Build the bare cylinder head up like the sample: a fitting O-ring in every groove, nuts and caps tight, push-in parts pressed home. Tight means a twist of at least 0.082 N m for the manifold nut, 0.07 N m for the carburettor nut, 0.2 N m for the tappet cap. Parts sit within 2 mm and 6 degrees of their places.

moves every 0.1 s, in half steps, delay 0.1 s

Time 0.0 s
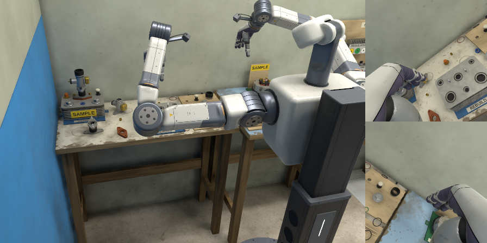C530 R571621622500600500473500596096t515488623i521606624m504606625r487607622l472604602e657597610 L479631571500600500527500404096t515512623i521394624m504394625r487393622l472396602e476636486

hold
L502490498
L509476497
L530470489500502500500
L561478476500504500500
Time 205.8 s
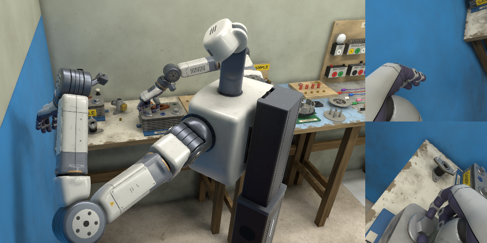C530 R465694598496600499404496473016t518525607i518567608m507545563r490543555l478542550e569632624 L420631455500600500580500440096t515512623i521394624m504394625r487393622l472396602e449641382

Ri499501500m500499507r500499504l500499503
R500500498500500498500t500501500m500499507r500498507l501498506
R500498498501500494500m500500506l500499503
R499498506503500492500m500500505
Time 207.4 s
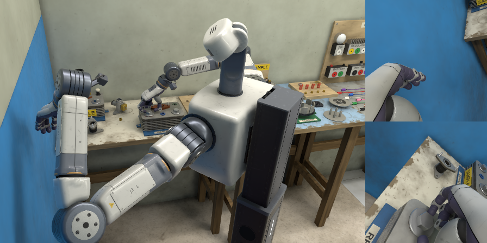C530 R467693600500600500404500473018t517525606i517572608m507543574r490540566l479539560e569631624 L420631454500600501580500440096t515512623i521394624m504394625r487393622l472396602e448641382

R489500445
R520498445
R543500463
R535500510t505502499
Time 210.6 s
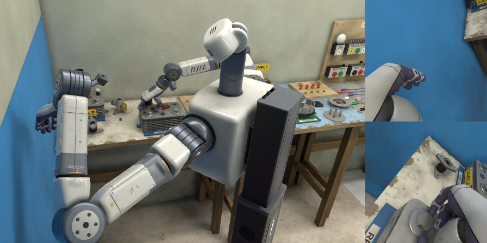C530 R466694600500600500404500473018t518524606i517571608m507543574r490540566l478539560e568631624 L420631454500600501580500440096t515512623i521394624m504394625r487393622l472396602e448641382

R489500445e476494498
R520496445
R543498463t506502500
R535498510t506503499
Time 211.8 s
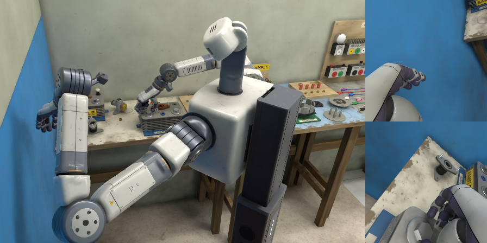C530 R464695595500600500404500473018t512523607i517569608m507543574r490540566l478539560e565629624 L420630455500600500580500440096t515512623i521394624m504394625r487393622l472396602e448641382

R509500552t502501499
R480502557
R459504538t499500501
R466504488
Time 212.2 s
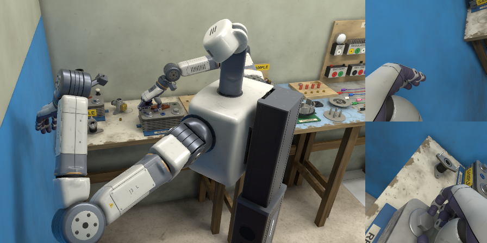C530 R466694600500600500404500473017t518525606i517571608m507543574r490540566l478539560e568630624 L420631454500600501580500440096t515512623i521394624m504394625r487393622l472396602e448641382

R489500445
R520496443
R543498465t505502499
R535500510t505503498
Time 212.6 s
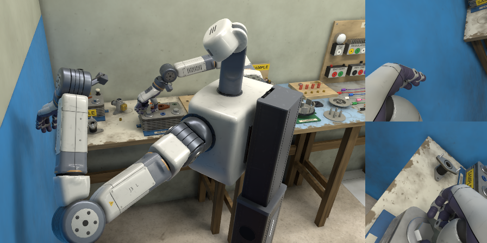C530 R464695595500600500404500473019t513522608i517569608m507543574r490540566l478539560e565630624 L420630455500600500580500440096t515512623i521394624m504394625r487393622l472396602e448641382

R509502552t502501499e520498499
R480502555t501500500e488498500
R459504536t499500500e462498499
R464502488e462496499 Le502496498
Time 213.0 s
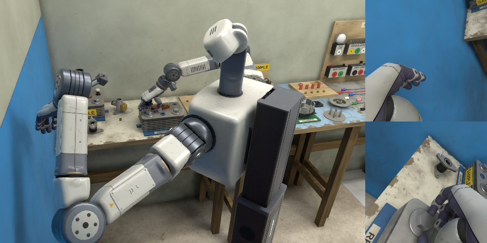C530 R466694600500600500404500473017t518525606i517571608m507543574r490540566l478539560e568630624 L420631454500600501580500440096t515512623i521394624m504394625r487393622l472396602e448641382

R489500447t499500500
R522498445
R543500463t506501500
R533500508t506502499
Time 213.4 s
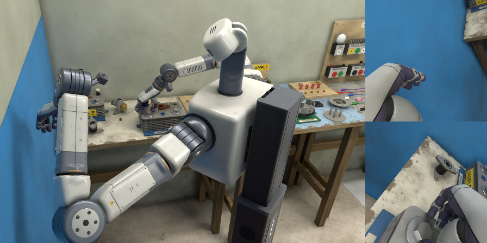C530 R464695595500600500404500473018t513523607i517569608m507543574r490540566l478539560e565629624 L420630455500600500580500440096t515512623i521394624m504394625r487393622l472396602e448641382

R509500552t502501500
R480500555t500501500
R459504536t499500500
R461504503
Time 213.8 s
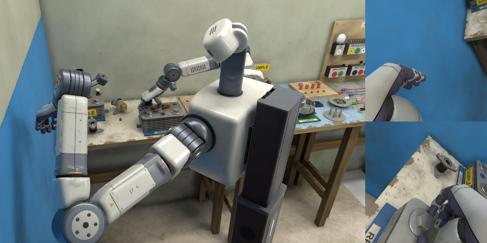C530 R466695601500600500404500473017t518525606i517570608m507543574r490540566l478539560e566630624 L420631454500600500580500440096t515512623i521394624m504394625r487393622l472396602e448641382

R475498494
hold
hold
hold
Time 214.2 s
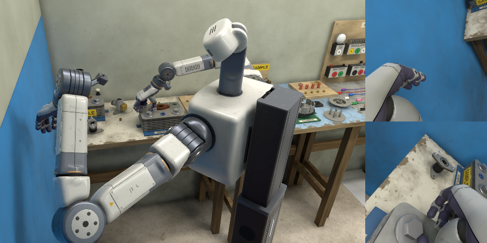C530 R461695600500600500404500473016t517525606i517569608m507543574r490540566l478539560e563630624 L420631454500600500580500440096t515512623i521394624m504394625r487393622l472396602e448641382

hold
hold
R510500467e504492501
R520500443e504488499
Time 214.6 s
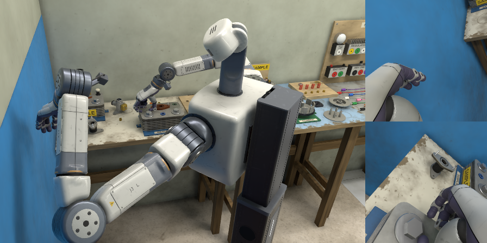C530 R461695601500600500404500473016t517525606i517569608m507543574r490540566l478539560e563630624 L420631455500600500580500440096t515512623i521394624m504394625r487393622l472396602e448641382

R537500452e522492502
R546502478e538500501 Le502496498
R527498523t510502499
R499502555t502500500
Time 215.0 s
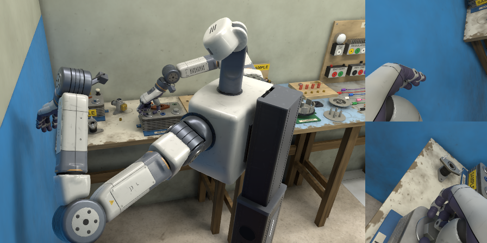C530 R467695594500600500404500473017t516524606i517569608m507543574r490540566l478539560e568629624 L420630455500600500580500440096t515512623i521394624m504394625r487393622l472396602e448641382

R481502539i500499500
R482506509
R491504482t499500500
R496498485
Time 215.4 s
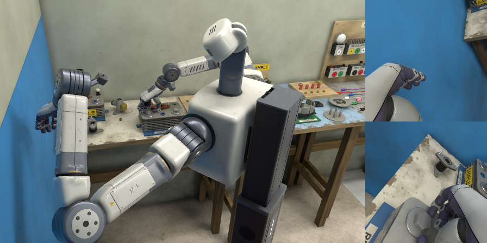C530 R466695599500600500404500473017t518524606i517569608m507543574r490540566l478539560e567629624 L419631455500600500580500440096t515512623i521394624m504394625r487393622l472396602e449641382

hold
R498500500
hold
hold
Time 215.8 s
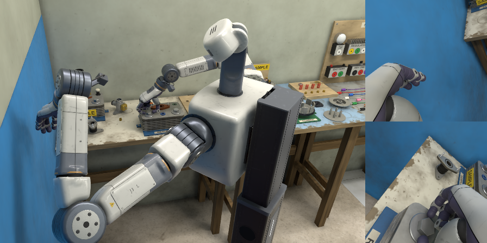C530 R465695597500600500404500473017t517524606i517569608m507543574r490540566l478539560e566629624 L420631454500600501580500440096t515512623i521394624m504394625r487393622l472396602e449640382

Rt500505500i500495500
R500498498500502500500
R500500500i500495500
R500502502500502500500t500498500i500499500
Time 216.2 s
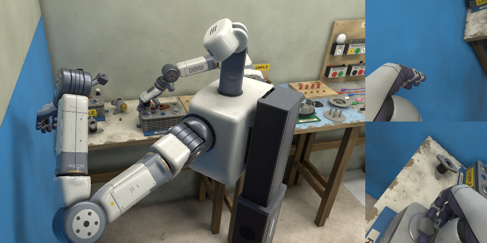C530 R465695597500600500404500474012t517527607i517566608m507543574r490540566l478539560e566629624 L420630454500600500580500440096t515512623i521394624m504394625r487393622l472396602e449640382

R500500500500502500500t501506497i502492496m500500499r500500499l500500499
R500500500500504500500t501515493i503485491m500500497r500500497l501500497
R500500500500506500500t502519492i504483490
R500500500500508500500t502516493i503485492m500500497r500500497l501501497
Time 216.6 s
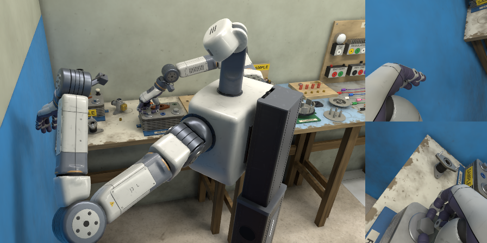C530 R465695597500600500403500476011t517528606i518564607m507543572r490540564l479539558e566629624 L420631455500600500580500440096t515512623i521394624m504394625r487393622l472396602e449640382

R500500498500514500500t502518492i501482490m500500497r500500497l501501497
R501498496500522500500t505518491i495482488m500500497
R500500500500530500500t506520490i502480487m500500497r500500497l500500498
R500500502500532500500m500500497r500500497l500500498e500492500
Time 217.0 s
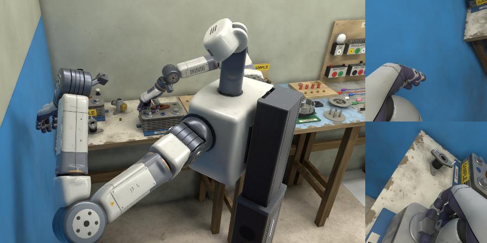C530 R465695597500600500401500485009t515529606i518564608m507544569r490540561l479540555e567629624 L420630454500600500580500440096t515512623i521394624m504394625r487393622l472396602e449640382

R500500500500530502500m500500497l500500498
R500500502500528500500m500500497r500501498l500501498
R500500502500522500500
R498500502500516500500m500501498l500501499
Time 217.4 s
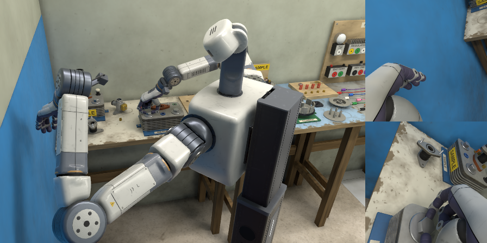C530 R466695597500600500400500506009t514530606i518564608m507544565r490540558l479540553e566628624 L420631454500600500580500440096t515512623i521394624m504394625r487393622l472396602e449640382

R500500502500512500500t508519489r499501499l500501499
R500500502500512500500
R500500502500512500500
R500500502500512500500t509520489r500501499
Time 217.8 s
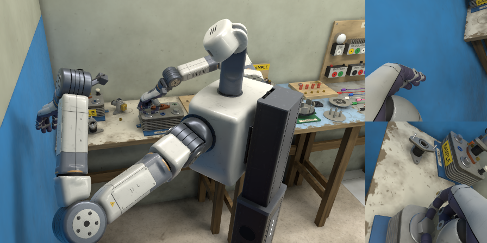C530 R466695597500600500401500515009t513530606i519564608m507545563r490541557l478541551e566629624 L420630454500600500580500440096t515512623i521394624m504394625r487393622l472396602e449640382

R500500502500512500500
R500500502500512500500
R500500502500512500500
R500500502500510500500
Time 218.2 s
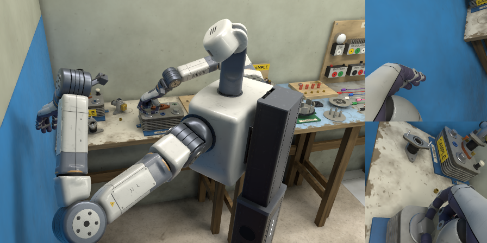C530 R466695597500600500403500523009t513530606i519564608m507545563r490542556l478542551e565629624 L420630454500600500580500440096t515512623i521394624m504394625r487393622l472396602e449640382

R500500502500512500500
R500500502500512500500
R500500502500512500500
R500500500500500500500
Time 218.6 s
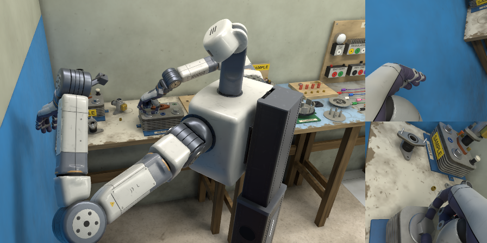C530 R466695597499600500404499529009t513530606i519564608m507545563r490542556l478542551e564630624 L420631454500600500580500440096t515512623i521394624m504394625r487393622l472396602e449640382

Rt510520488r500501500
hold
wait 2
Rt509518491i503483490
Rt504508497i501492496
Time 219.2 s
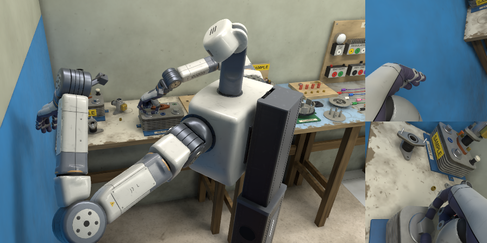C530 R466695597499600500404499527009t514530606i518564608m507545563r490543556l478542551e565630624 L420631455500600500580500440096t515512623i521394624m504394625r487393622l472396602e449640382

Rt499499500i499500500
Rt498497500i499503500
Rt499495500i499505500
hold
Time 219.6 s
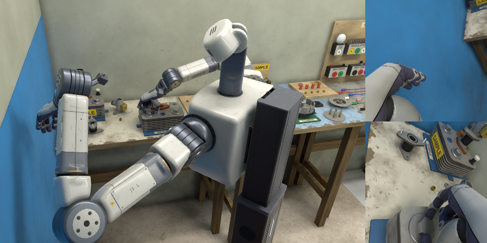C530 R466695597499600500404499528011t513528607i519565608m507545563r490543556l478542551e565630624 L420631454500600500580500440096t515512623i521394624m504394625r487393622l472396602e449640382

Ri499503500m500500501r500499501l500500501
Rt502499500m500499505r500499502
Rt503500500m500500506r500498506l501498505
R500490500t503500500m500500506r500499504l500499503
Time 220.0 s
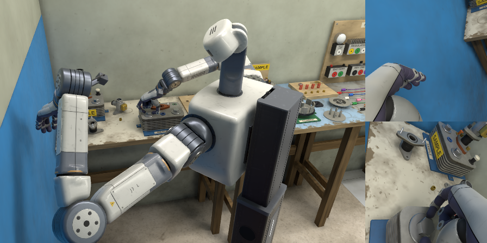C530 R466695597499600500404499528017t513525607i518569608m507544565r490542557l478542552e564630624 L420631455500600500580500440096t515512623i521394624m504394625r487393622l472396602e449640382

R500476500t502500500m500500506l501497504
R500462500r500500502l501498503
R500458500t501500500m500500503
R500470500r500500502
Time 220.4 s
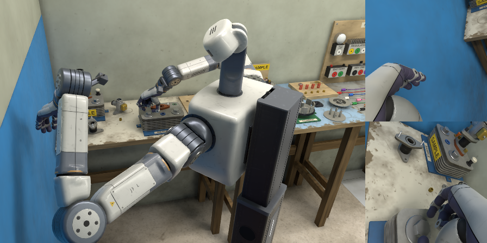C530 R466691597499600500404499528017t516524607i518569608m507544573r490541562l479538557e565628624 L420631455500600500580500440096t515512623i521394624m504394625r487393622l472396602e449640382

Rr500500502l500501501
Rr500500502
Rr500500502l500501501
R500500500l500500501
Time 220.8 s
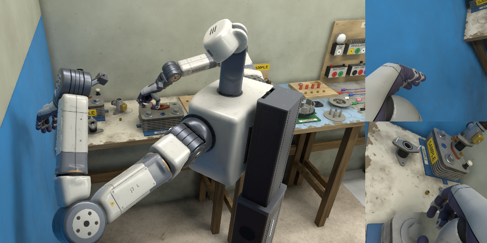C530 R466687597499600500404499528017t517524607i518569608m507544574r490541565l479539559e565627623 L420631455500600500580500440096t515512623i521394624m504394625r487393622l472396602e449640382

R498494500500498500500t499492500i498509499l500500501
R494482499500496500500t498487505i497512504
R480474497502492500500t498489505
R457478491504488501500i499505504
R427488485506482501500e432484492
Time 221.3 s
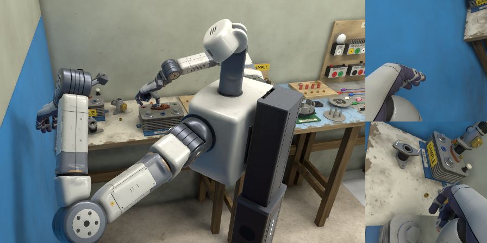C530 R464684597499600500403499526034t515513611i515580611m507544574r490541566l479539560e564626623 L420630455500600500580500440096t515512623i521394624m504394625r487393622l472396602e449640382

R403500483508476501500
R390512481508474501500
R386520478508472501500
R384520478510472502500
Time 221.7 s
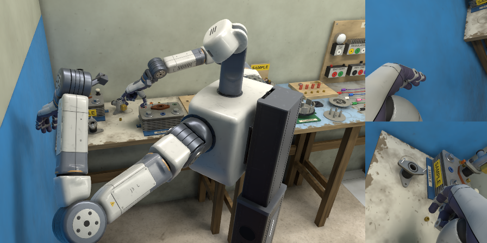C530 R446683594499600505401498511036t515512612i515582613m507544574r490541566l479539560e548624621 L420631454500600500580500440096t515512623i521394624m504394625r487393622l472396602e449640382

R384518478510472502500
R384518478510472502500e395512449
R386520478508474499500
R394522480508474499500
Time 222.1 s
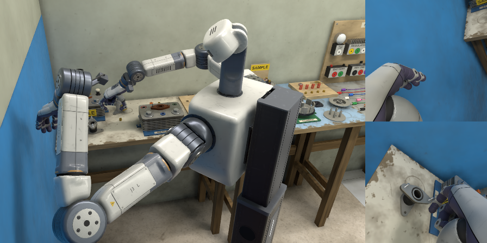C530 R420688589497599511401498488036t515512612i515582613m507544574r490541566l479539560e521628609 L420630455500600500580500440096t515512623i521394624m504394625r487393622l472396602e449640382

R408526482508476501500
R431530488508482501500
R456532495506488501500
R478528498504492501500
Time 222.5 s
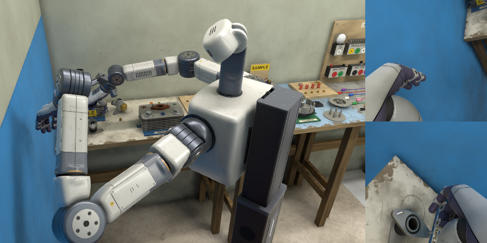C530 R404692586496599515403500475036t515512612i515582613m507544574r490541566l479539560e509633600 L420631454500600500580500440096t515512623i521394624m504394625r487393622l472396602e449640382

R492516501
R498506500500498500500
hold
hold
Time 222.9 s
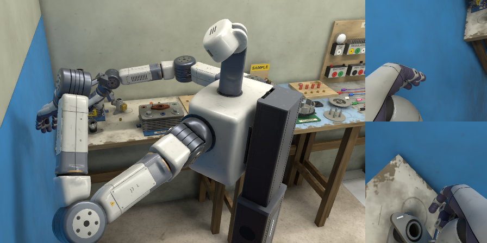C530 R401696586495599516404500471036t515512612i515582613m507544574r490541566l479539560e506636597 L420631455500600500580500440096t515512623i521394624m504394625r487393622l472396602e449640382

R500516502
R499532504
R497544506500498500500
R497544506
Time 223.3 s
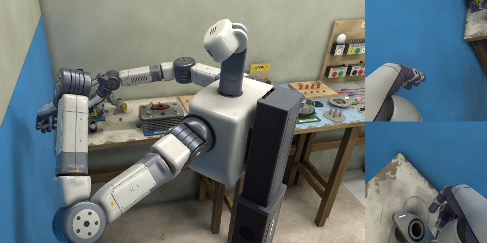C530 R401699586495599516404500471036t515512612i515582613m507544574r490541566l479539560e506638597 L420631454500600500580500440096t515512623i521394624m504394625r487393622l472396602e449640382

R499534504
R500522502
R500510502
hold
